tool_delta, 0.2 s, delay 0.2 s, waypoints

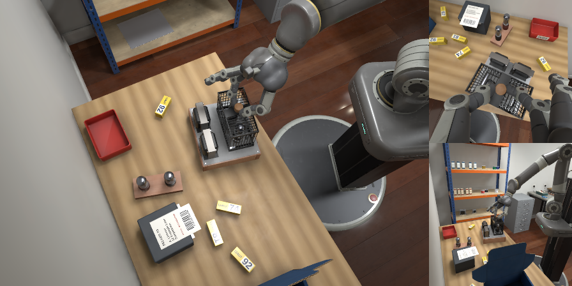R 103 757 425, -41 86 -31, -61 -1 79, 16, tips 0 -20 175, 30 104 172, 0 19 177, -30 106 171. Base. Camera 943, 4 92 38, 100 -4 0

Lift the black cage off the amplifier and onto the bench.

R523500459501499499486t500533481i500494503m500450468r500492504 B501500500
